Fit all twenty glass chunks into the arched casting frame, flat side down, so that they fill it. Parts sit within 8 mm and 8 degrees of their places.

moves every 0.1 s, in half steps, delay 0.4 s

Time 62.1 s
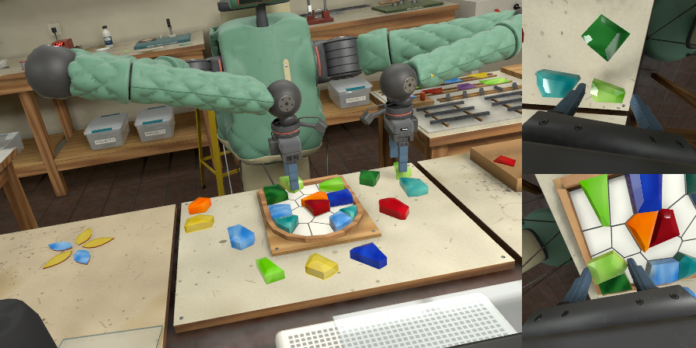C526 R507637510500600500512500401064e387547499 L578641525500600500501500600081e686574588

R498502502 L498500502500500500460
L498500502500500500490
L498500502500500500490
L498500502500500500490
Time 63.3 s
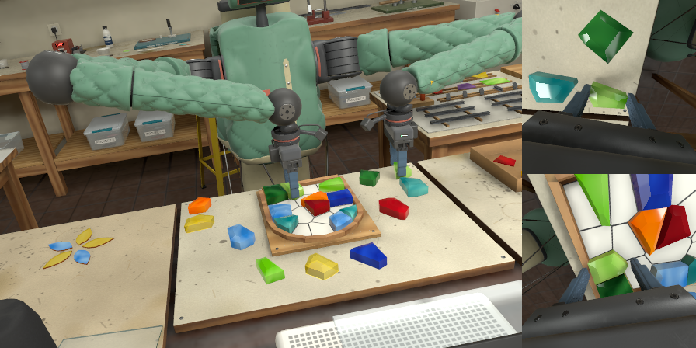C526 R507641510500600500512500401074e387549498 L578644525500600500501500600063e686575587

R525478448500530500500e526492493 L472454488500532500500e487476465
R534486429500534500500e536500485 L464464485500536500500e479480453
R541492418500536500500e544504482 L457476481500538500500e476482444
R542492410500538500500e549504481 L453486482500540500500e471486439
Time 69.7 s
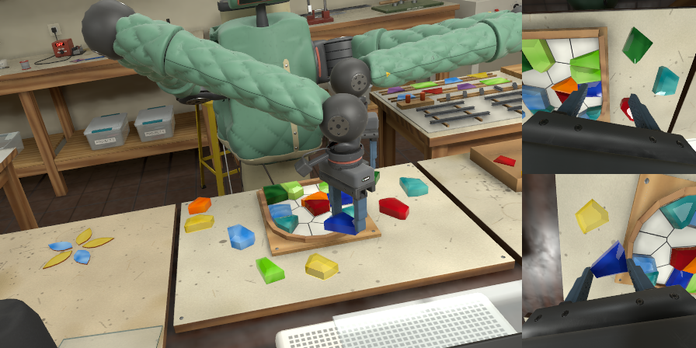C526 R531630449500600500447500585060e422528497 L548626499500600500599500484073e663564548

R453506540502474500500 L551486481500524500500
R470508527502476500500 L533496486500516500500
R485504513500460500500e491520492 L516506493500510498500
R493500505500438500500e496528487 L504510499
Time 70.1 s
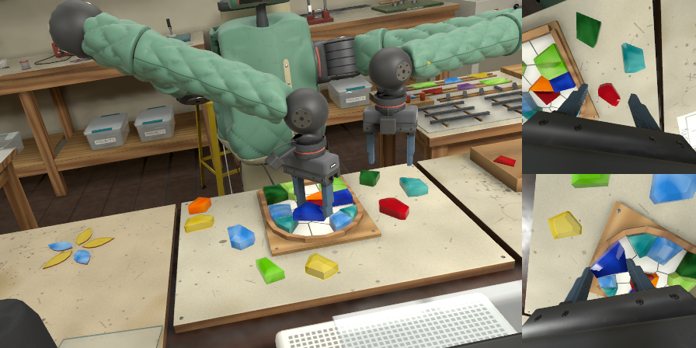C526 R515629462500600500427500568060e404526502 L567621491500600500592500460073e672566560

R498496502500420500500 L498506502
R498496502500408500500
R498496502500404500500e495540483
R498496502500402500500
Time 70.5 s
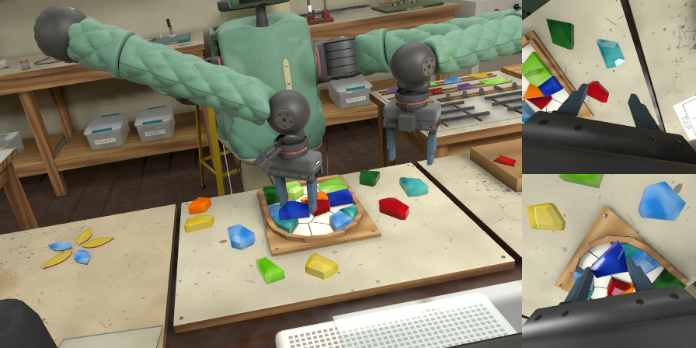C526 R509631468500600500413500549060e396528503 L575621488500600500585500448073e675568565

R500496502500404500500e495538485
R500498502500404498500
R500498502500410498500e496532487
R498498502498424500500
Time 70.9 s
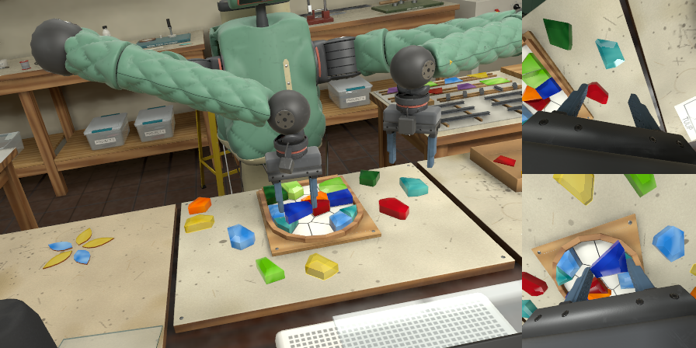C526 R508631468499600501401499485060e393535501 L575622488500600500585500448073e675569565

R498502502498448500500
R498510502500472500500 L497498504
R498506502500488500500
hold
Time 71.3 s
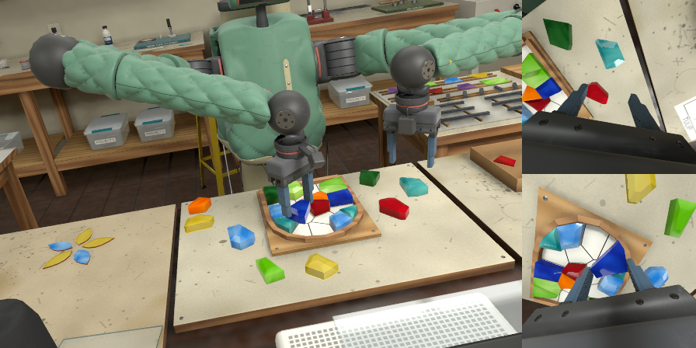C526 R509631468500600501434500425060e391541500 L575622488500600500585500448073e675569565

hold
hold
hold
R498508502
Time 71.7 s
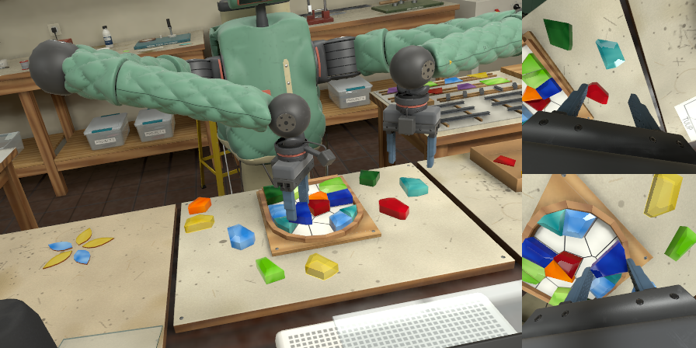C526 R509633468499600500456500410060e390544499 L575622488500600500585500448073e675569565

R498518502500500498500
R498524502
R498524502
R498522502
R496516501
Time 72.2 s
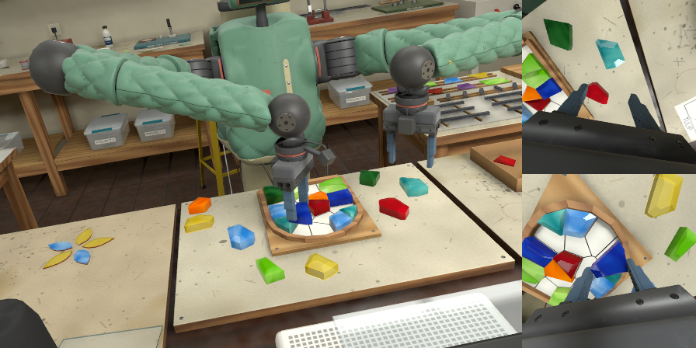C526 R509633468500600500456499410060e390544498 L575622488500600500585500448073e675569565

R496510501
R496506501500500500510
hold
R498500502
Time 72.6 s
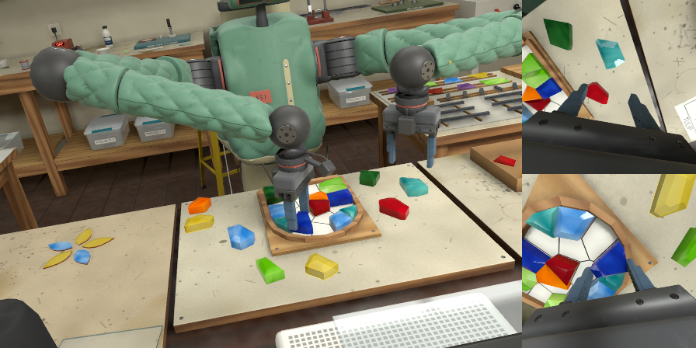C526 R508639468500600500456500410060e391547497 L575622488500600500585500448073e675569565

hold
hold
hold
hold
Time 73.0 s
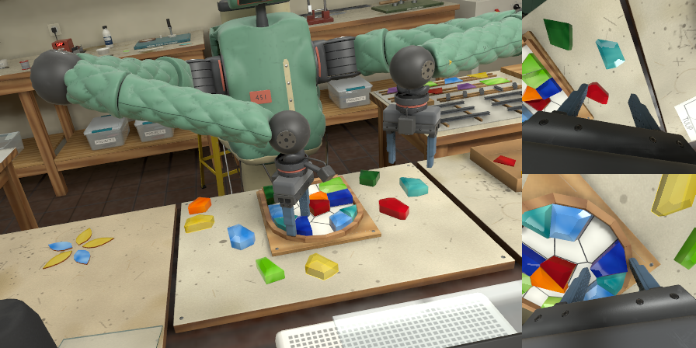C526 R508641468500600500456500410070e390548497 L575622488500600500585500448073e675569565

hold
R498474502e508492500 L470522478500500500512
R498454500e505482505 L442548454
R494456491500490500500 L432554450
R487468481500480500505 L445544459e457516437
R482478470500472500500 L468530477498500502500e473512462
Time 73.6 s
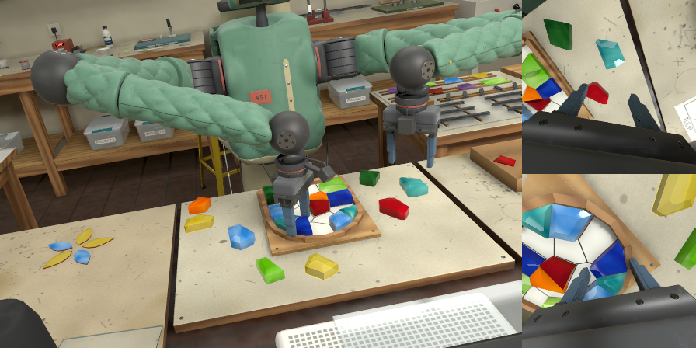C526 R508641468500600500456500410070e390549497 L574622487500600500585500448073e675569565

R477486461500468500500 L489516496
R473492452500466500500 L500506502
R470492445500464500500
R470496445500466500500
